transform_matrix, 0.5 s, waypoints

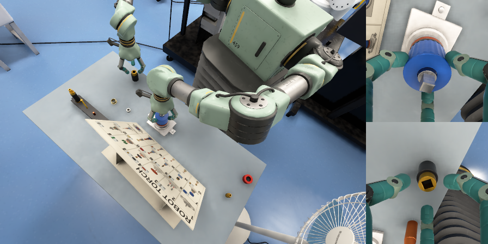R 430 -324 80, 0 0 -100, -100 -4 0, 47, tips 0 -31 146, 27 16 146, -28 16 147. L 460 -37 86, 0 0 -100, -43 -90 0, 51, tips 0 34 146, 28 -17 146, -30 -16 146. Base. Camera 652 236 744, -34 -27 -90, -79 60 12
right matrix: 0.040 -0.999 0.000 0.430 -0.999 -0.040 0.000 -0.324 0.000 0.000 -1.000 0.080; gripper: 0.047; thumb: 0.000 -0.031 0.146; index: 0.027 0.016 0.146; middle: -0.028 0.016 0.147
left matrix: 0.903 -0.430 0.001 0.460 -0.430 -0.903 0.000 -0.037 0.001 -0.001 -1.000 0.086; gripper: 0.051; thumb: 0.000 0.034 0.146; index: 0.028 -0.017 0.146; middle: -0.030 -0.016 0.146
base: 0.000 0.000 0.000

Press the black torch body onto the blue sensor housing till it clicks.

right matrix: 0.040 -0.999 0.000 0.430 -0.999 -0.040 -0.001 -0.324 0.001 0.000 -1.000 0.080; middle: -0.027 0.016 0.147
left matrix: 0.912 -0.410 -0.002 0.460 -0.410 -0.912 0.004 -0.037 -0.003 -0.003 -1.000 0.086; gripper: 0.037; thumb: 0.000 0.019 0.141; index: 0.012 -0.004 0.139; middle: -0.008 -0.009 0.138
